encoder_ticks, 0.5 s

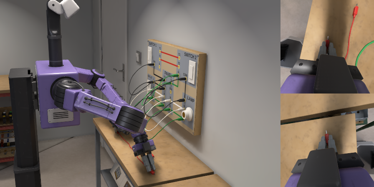R joints 80 51 68 117 9 119 -61, 421 -289 842, 16 -56 -81, -99 -13 -11, 12. L joints 73 34 76 109 9 138 -57, 396 199 842, 1 58 -82, 100 8 6, 12. Torso joints 787. Camera -63 -1507 1563, 32 91 -27, 94 -33 2
2954,2627,2816,3384,2150,3406,1358,12,2877,2440,2914,3291,2152,3616,1400,12,787

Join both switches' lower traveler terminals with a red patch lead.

3056,2683,2812,3502,2154,3498,1281,0,3009,2467,2904,3391,2206,3687,1338,0,787
